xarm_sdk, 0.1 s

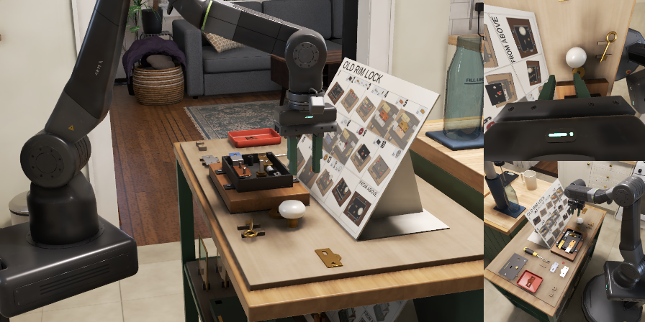R 400 -399 122, 0 1 -100, -91 41 0, 36. Base. Camera -429 -1302 542, 57 76 -31, 80 -61 -2
arm.set_servo_cartesian([399.8, -398.7, 122.3, 179.8, 0.3, -114.1])
arm.set_gripper_position(274)
base.move(0.0, 0.0, 0.0)

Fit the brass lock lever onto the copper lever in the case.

arm.set_servo_cartesian([375.3, -446.3, 122.2, 179.8, -0.1, -114.1])
